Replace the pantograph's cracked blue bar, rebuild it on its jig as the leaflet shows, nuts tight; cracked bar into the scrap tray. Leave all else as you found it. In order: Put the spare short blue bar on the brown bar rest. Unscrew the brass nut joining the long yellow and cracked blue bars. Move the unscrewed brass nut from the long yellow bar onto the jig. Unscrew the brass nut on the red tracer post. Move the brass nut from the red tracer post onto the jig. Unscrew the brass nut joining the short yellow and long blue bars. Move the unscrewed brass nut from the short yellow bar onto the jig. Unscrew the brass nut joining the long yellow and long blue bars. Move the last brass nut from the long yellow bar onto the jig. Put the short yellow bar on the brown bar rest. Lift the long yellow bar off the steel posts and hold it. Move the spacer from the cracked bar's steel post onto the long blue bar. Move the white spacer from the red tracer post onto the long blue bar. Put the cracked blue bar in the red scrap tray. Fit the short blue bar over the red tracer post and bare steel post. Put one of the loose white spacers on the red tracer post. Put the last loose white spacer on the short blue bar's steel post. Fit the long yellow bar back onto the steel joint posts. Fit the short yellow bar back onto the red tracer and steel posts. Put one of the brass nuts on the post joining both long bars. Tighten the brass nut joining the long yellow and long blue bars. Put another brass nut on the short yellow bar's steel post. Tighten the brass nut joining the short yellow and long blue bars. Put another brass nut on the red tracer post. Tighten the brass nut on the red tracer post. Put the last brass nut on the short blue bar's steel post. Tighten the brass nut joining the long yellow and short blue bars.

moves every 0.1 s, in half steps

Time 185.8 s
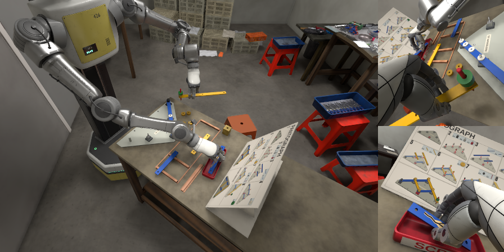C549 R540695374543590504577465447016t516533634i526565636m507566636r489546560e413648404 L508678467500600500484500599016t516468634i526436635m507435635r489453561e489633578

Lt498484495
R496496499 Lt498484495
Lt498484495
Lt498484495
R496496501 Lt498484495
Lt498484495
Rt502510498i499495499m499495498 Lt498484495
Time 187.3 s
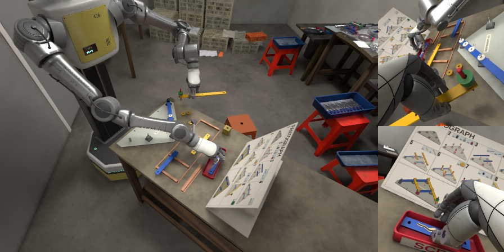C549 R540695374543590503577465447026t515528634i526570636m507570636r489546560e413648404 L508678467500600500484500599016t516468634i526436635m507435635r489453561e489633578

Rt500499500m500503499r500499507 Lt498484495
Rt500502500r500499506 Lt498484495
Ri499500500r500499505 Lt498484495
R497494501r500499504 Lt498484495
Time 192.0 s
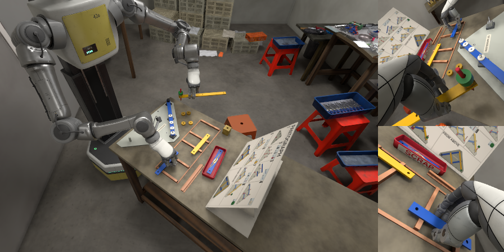C549 R482700371501600500581499442020t516532634i525568636m507569635r489544571e373663384 L508678467500600500484500599016t515468635i525436635m507435636r489453561e489633578

Rt500499500i500498500m500495500 Lt498484495
Rt500499500m500498500 Lt498484495
Rt501506498i500496498 Lt498484495
Rt502513497i499494498m499498499r500500497 Lt498484495
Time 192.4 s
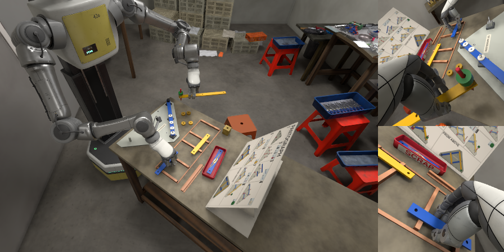C549 R482700371501600500581499442019t515531635i525566636m507567636r489544571e373663384 L508678467500600500484500599016t516468634i525435635m506435635r489453561e489633578

Rt502516496i499493498m499496498 Lt498484495
Rt501514496i499493498m499495497r500500497 Lt498484495
Rt501513496i499492497r500500497 Lt498484495
Rt501513496r500500497 Lt498484495
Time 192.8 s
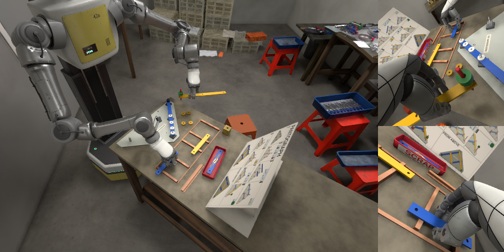C549 R482700371501600500581499442016t516534634i526566636m506567635r489544567e373663384 L508678467500600500484500599016t516468634i525435635m506435635r489453561e489633578

Rt501513496r500500497 Lt498484495
Rt501513496i499492498r500501497 Lt498484495
Rt501513496r500501497 Lt498484495
R498490499t501513496r500501497 Lt498484495
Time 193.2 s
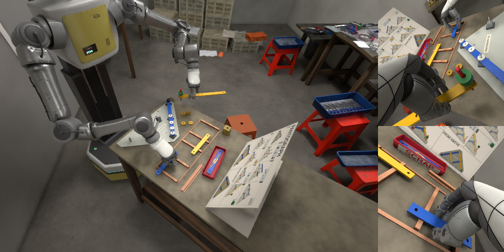C549 R482700371501600500581499442016t516534634i526566636m506567635r489545563e373663384 L508678467500600500484500599016t516468634i525435635m506435635r489453561e489633578

R498478499t501513497r500501497 Lt498484495
R497458501t501513496 Lt498484495
R497434503t501513496r500501499e511478480 Lt497484495
R489432520500492500500t501513496 Lt497484495
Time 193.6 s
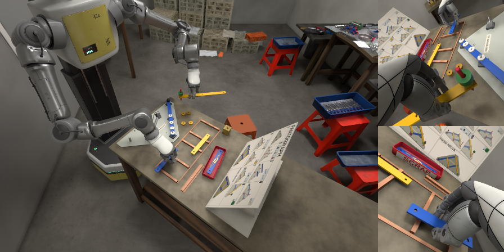C549 R482692371501600500581499442016t516534634i526566636m506567635r489546560e374661382 L508678467500600500484500599016t516468634i525436635m506435635r489453561e489633578

R473452548502480501500t501513496 Lt497484495
R462476568502472501500t501513496 Lt497484495
R459492577501468503500t501513496 Lt497484495
R458498581501466503500t501513496 Lt497484495
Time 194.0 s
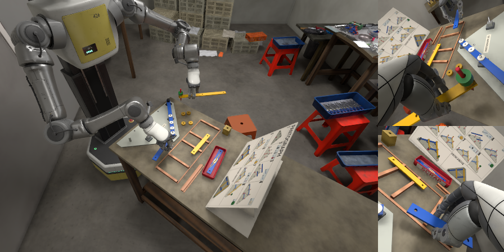C549 R476685384501600500590499457016t516534634i526566636m506567635r489546560e369661380 L508678467500600500484500599016t516468634i525436635m506435635r489453561e489633578

R457502583502466501500t501513496 Lt497484495
R458502581502466501500t501513497 Lt497484495
R458502581501466503500t501513497 Lt497484495
R459502579501466503500t501513496e481500494 Lt497484495
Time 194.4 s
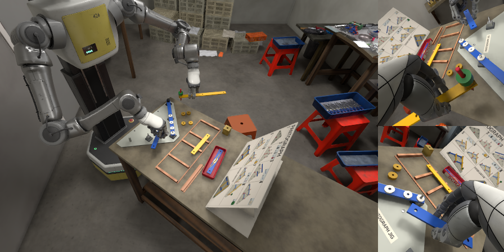C549 R467685401500600500598500481017t516533634i526566636m506567635r489546560e362663381 L508678467500600500484500599016t516468634i525436635m506435635r489453561e489633578

R458502581502466501500t501514496 Lt497484495
R459502579504466501500t501513496 Lt497484495
R462500574504470501500t500513496i498492497 Lt497484496
R469500559502476501500t500513496 Lt497484496
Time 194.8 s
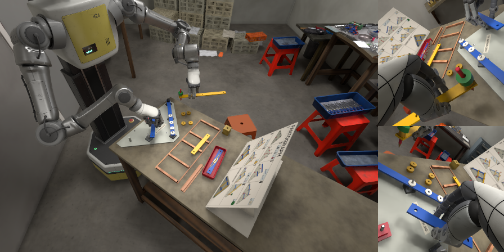C549 R459686417499600500600501504016t516534634i526566636m506567635r489546560e359664381 L508678467500600500484500599016t516468634i525436635m506435635r489453561e489633578

R477500543502482501500t500513496 Lt496484496
R485500525502488501500t500513497m500495499 Lt496484495
Rt500513497 Lt496484495
Rt500514497 Lt496484495
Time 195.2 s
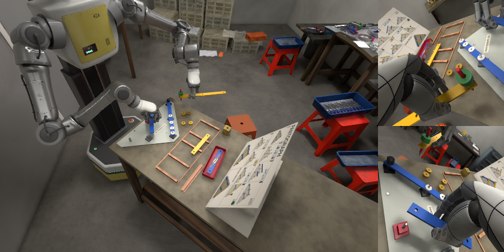C549 R456686424499600501599501514017t516533634i525565635m506567635r489546560e358664381 L508678467500600500484500599016t515468635i525436635m506435635r489453561e489633578

Rt500514496i499492498 Lt496484495
Rt500514496 Lt496484495
R494500500t500514496 Lt496484495
R485502499497500501500t500513496 Lt496484495m500507497
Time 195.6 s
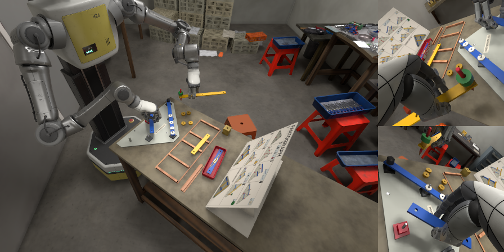C549 R456686424499600501599501514016t516534635i526566636m507567635r489546560e357664381 L508678467500600500484500599016t515468634i525436635m506435635r489453561e489633578

R477504499t500513496 Lt496484495
R472508497497502503500t500513496 Lt496484495
R476510496t500513496 Lt496484495
R486512497497500501500t500513496 Lt496484495
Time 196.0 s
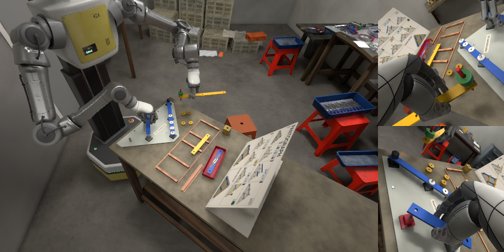C549 R451688423497600499599503513016t516533634i526566636m507567635r489546560e354665381 L508678467500600500484500599016t515468634i525436635m506435635r489453561e489633578

R494510500t500513496 Lt496484495
Rt500513496 Lt496484495
Rt500513496 Lt496484495
Rt500513496 Lt496484495i499507498
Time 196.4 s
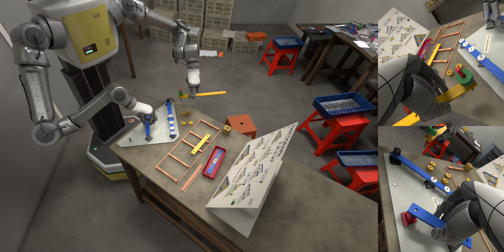C549 R451689423497600498599503513016t516533634i526566636m507567635r489546560e353665381 L508678467500600500484500599016t516468634i525436635m506435635r489453561e489633578

Rt500513496 Lt496484495
Rt500513496 Lt496484495
R498498499501500498500t500513496 Lt496484495
R498498499501500496500t500513496 Lt496484495i499508497
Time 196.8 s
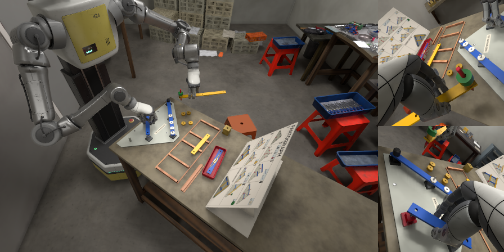C549 R451689423498600499599503513016t516533634i526566636m507567635r489546560e353665381 L508678467500600500484500599016t516468634i526435635m506435635r489453561e489633578

Rt500513496 Lt496484495
R496498501501500496500t500513496 Lt496484495
Rt500513496 Lt496484495
R496500499501500498500t500513496 Lt496484495i499507498
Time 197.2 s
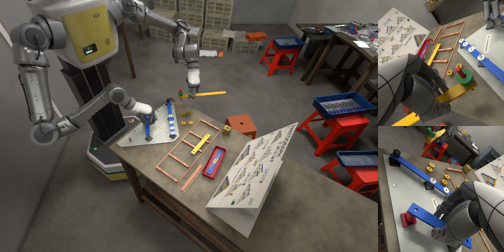C549 R451689423500600499599500513016t516533634i526566636m507567635r489546560e351665381 L508678467500600500484500599016t516468634i526436635m506435635r489453561e489633578

R498500499501500496500t499513496m500495497 Lt496484495
Rt499513496 Lt496484495
R496500501t499513496 Lt496484495
R496506499501500498500t499513496 Lt496484495
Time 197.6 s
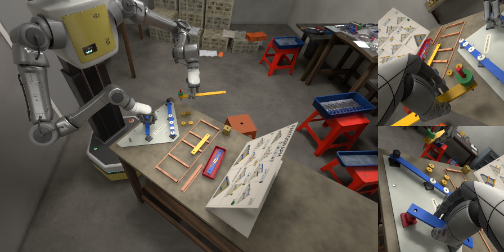C549 R450690423501600500599499513016t516533634i526565636m507567635r489546560e350666382 L508678467500600500484500599016t516468634i526435635m506435635r489453561e489633578

R498512499t499513496 Lt496484495
R498516499t499513496 Lt496484495
R497518501t499513496 Lt496484495
R497518501t499513496 Lt496484495
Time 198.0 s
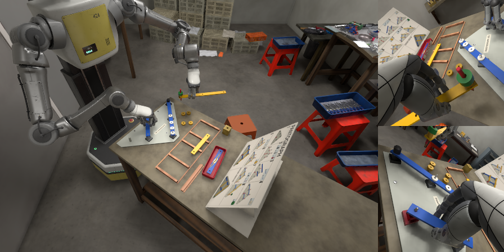C549 R450693423502600500599498513017t516533634i526565636m507567634r489546560e348666383 L508678467500600500484500599016t516468634i526435635m506435635r489453561e489633578

R497516501t499513496 Lt496484495
R498512499t499513496 Lt496484495
Rt499513497m500496499 Lt496484495
Rt499513497 Lt496484495
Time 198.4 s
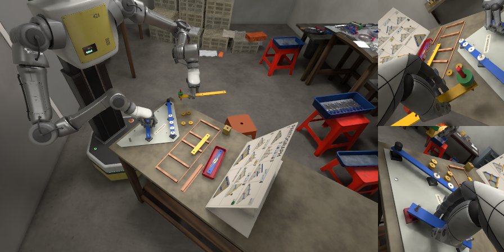C549 R450696423502600500599498513017t516533634i526565636m507567635r489546560e347667384 L508678467500600500484500599016t516468634i526435635m506435635r489453561e489633578

Rt499513496 Lt496484495
Rt499513496 Lt496484495
Rt500507498i499496499m500498499 Lt496484495
Rt500500501i500499500m500499500 Lt496484495
Rt500499500i500501500m500501500 Lt496484495
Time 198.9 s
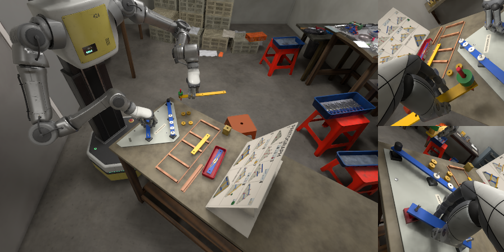C549 R450696423502600500599498513019t515532635i526566636m507567635r489546560e347667384 L508678467500600500484500599016t516468634i526435635m506435635r489453561e489633578

Lt496484495i498508497
Rt500500499i500501500m500501500 Lt496484495
Rt500499500i500501500m500502500 Lt496484495
Rt499495500i500506500m500505500 Lt496484495
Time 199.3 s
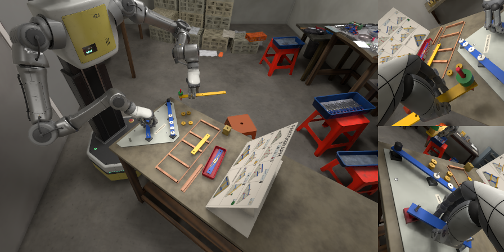C549 R450696423502600500599498513021t515531634i526568636m507569635r489546560e347667384 L508678467500600500484500599016t516468634i525436635m506435635r489453561e489633578

Rt499492500i500510500m500508500r500498505 Lt496484495
Rt499492500i500510500m500509500r500499506 Lt496484495
Rm500506500r500499507 Lt496484495
Rt500498500r500499506 Lt496484495m500507497
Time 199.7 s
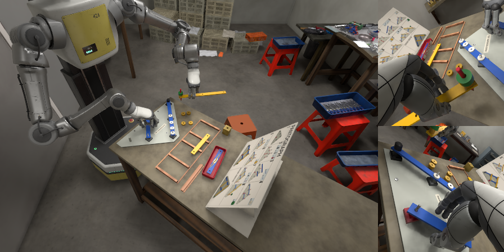C549 R450696423502600500599498513039t514523634i526578636m507579635r489545567e347667384 L508678467500600500484500599016t515468634i525436635m506435635r489453561e489633578

Lt496484495
Rr500499503 Lt496484495
Lt496484495
Lt496484495
Lt496484495
R497494501 Lt496484495
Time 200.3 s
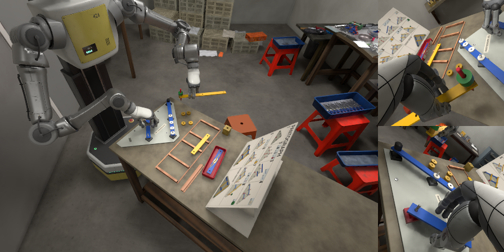C549 R450696423502600500599498513040t514522634i526579636m507579635r489543571e347667384 L508678467500600500484500599016t515468634i525436635m507435635r489453561e489633578

R497484501 Lt496484495
R498470499 Lt496484495
R498456499 Lt496484495
R497454501 Lt496484495
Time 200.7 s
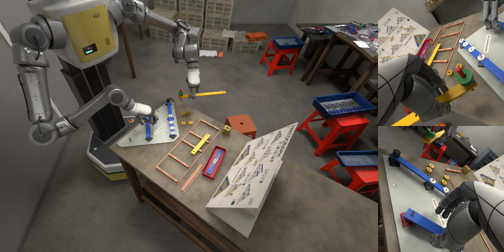C549 R450689423502600500599498513040t514522634i526579636m507579635r489543571e349666382 L508678467500600500484500599016t515468634i525436635m507435635r489453561e489633578

R497464501 Lt496484495
R498478499 Lt496484495
R498490499 Lt496484495
Lt496484495
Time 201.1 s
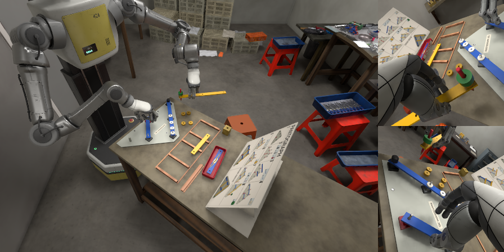C549 R450685423502600500599498513040t514522634i526579636m507579635r489543571e351665381 L508678467500600500484500599016t515468634i525436635m507435635r489453561e489633578

Lt496484495
Lt496484495
Rt500499500i500502500m499499500 Lt496484495
Rt499493501i498510501m499491496 Lt496484495
Rt497481501i496522501m498477478 Lt496484495
Rt496473500i495528499m499470457 Lt496484495
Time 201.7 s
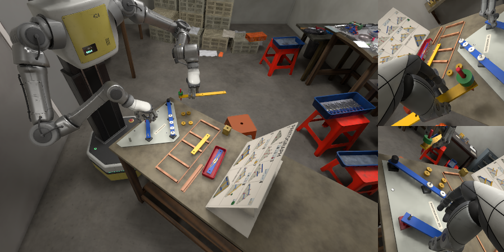C549 R450685423502600500599498513047t513515635i524590637m506567628r489543571e351665381 L508678467500600500484500599016t515468634i525436635m507435635r489453561e489633578

Rt496475498i494522498m501479453 Lt496484495
Ri494512497 Lt496484495
Lt496484495
Rm500500496 Lt496484495
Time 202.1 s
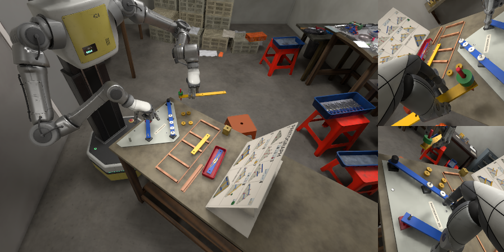C549 R450685423502600500599498513072t509490633i517609635m507547581r489543571e351665381 L508678467500600500484500599016t515468634i525436635m507435635r489453561e489633578

Lt496484495
R506498500t501504500i500498500 Lt496484495
R522498503t501508500i500494500 Lt496484495
R548498508t502510501i500492500 Lt496484495
R575496510499498502500t502510500i500493499 Lt496484495
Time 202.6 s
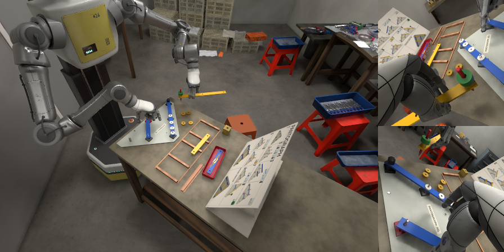C549 R456685424502600500599498513061t510498634i517602636m506547580r489543571e357665381 L508678467500600500484500599016t515468634i525436635m507435635r489453561e489633578

R591496512499496502500t502510500i500493499 Lt496484495
R597494514500496500500t502511500i500491500 Lt495484495
R582494513500496500500t502511500i500490500 Lt495484495
R558496509t502511500i500489500 Lt495484495
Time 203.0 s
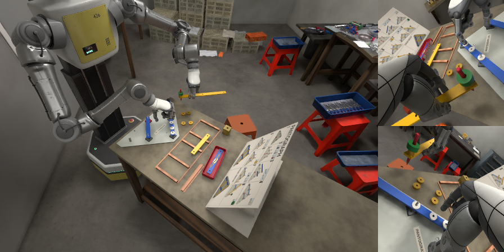C549 R476684426499600500599500516042t512511634i517592635m506547580r489543571e376661384 L508678467500600500484500599016t515468634i525436635m507435635r489453561e489633578

R532496505t502511500i500489500 Lt495484495
Rt502509500i500489500 Lt495484495
Rt501508500i499489500 Lt495484495
Rt501506500i500495500 Lt495484495
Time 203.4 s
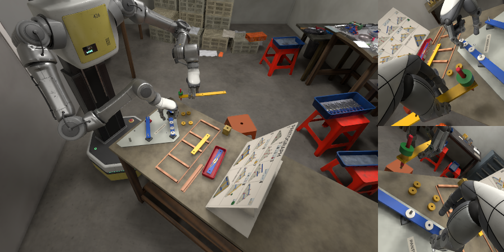C549 R480684427500600500599500516023t514523634i516578635m506546580r489543571e380660385 L508678467500600500484500599016t515468634i525436635m507435635r489453561e489633578

R498500499t500501501 Lt495484495
Rt500501500i501494499r500500499 Lt495484495
Rt500499500i500498500r500500501 Lt495484495
Rt500503500i499498500r500500501 Lt495484495
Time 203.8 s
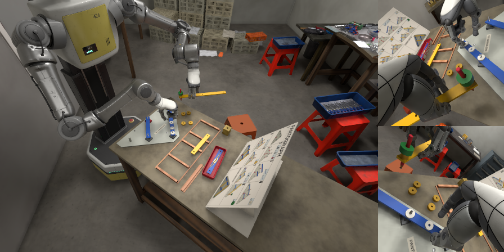C549 R480684427500600500599500516018t514525634i517573635m506546580r489543571e380660385 L508678467500600500484500599016t515468634i525436635m507435635r489453561e489633578

Rt500505500i499498500r500501500 Lt495484495
Rt500501500i499500500r500500499 Lt495484495
Rt500501500 Lt495484495
Ri500501500 Lt495484495
Rr500500501 Lt495484495
Lt495484495
Lt495484495
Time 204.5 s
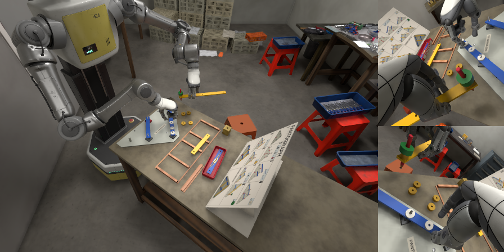C549 R480684427500600500599500516016t515528634i516574635m507546580r489544572e380660385 L508678467500600500484500599016t515468634i525436635m507435635r489453561e489633578

Lt495484495
Lt495484495
Lt495484495
Lt495484495
Lt495484495
Lt495484495
R499504502 Lt495484495
R501514503 Lt495484495
R504526506 Lt495484495
R506536506 Lt495484495
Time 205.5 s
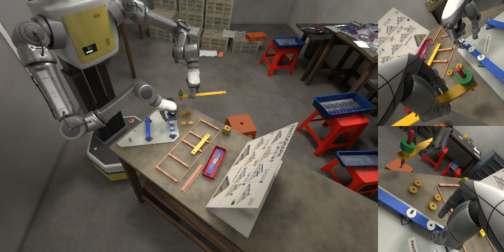C549 R481687427500600500599500516016t515528634i516574635m507546580r489544572e380661387 L508678467500600500484500599016t515468634i525436635m507435635r489453561e489633578

R504536506 Lt495484495
R501528504 Lt495484495
R497516501 Lt495484495
Lt495484495
